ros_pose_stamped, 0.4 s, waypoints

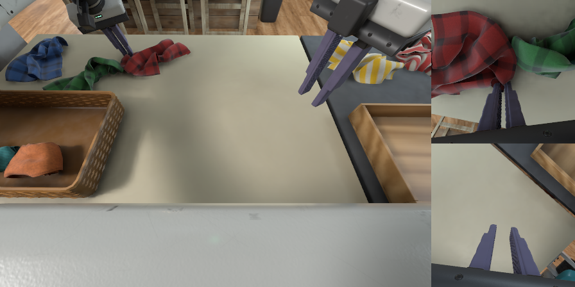R 388 -189 906, 0 0 -100, -87 -50 0, 26. L 699 301 798, 33 0 -94, -33 94 -12, 7. Base. Head 0 60. Camera 136 0 1145, 50 0 -87, 0 -100 0
right_pose: {position: {x: 0.3883, y: -0.1894, z: 0.9061}, orientation: {x: -0.865, y: 0.502, z: -0.001, w: 0.001}}
right_gripper: {position: 0.0258}
left_pose: {position: {x: 0.6995, y: 0.3009, z: 0.7975}, orientation: {x: -0.177, y: 0.970, z: -0.033, w: 0.166}}
left_gripper: {position: 0.0073}
base: {forward: 0.0000, left: 0.0000, turn_left: 0.000}
head: {pan: 0.000, tilt: 1.046}

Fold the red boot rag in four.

right_pose: {position: {x: 0.3886, y: -0.1893, z: 0.9060}, orientation: {x: -0.865, y: 0.502, z: 0.000, w: 0.001}}
left_pose: {position: {x: 0.6967, y: 0.2935, z: 0.8150}, orientation: {x: -0.172, y: 0.974, z: 0.001, w: 0.151}}
left_gripper: {position: 0.0070}
base: {forward: -0.0001, left: 0.0000, turn_left: 0.000}
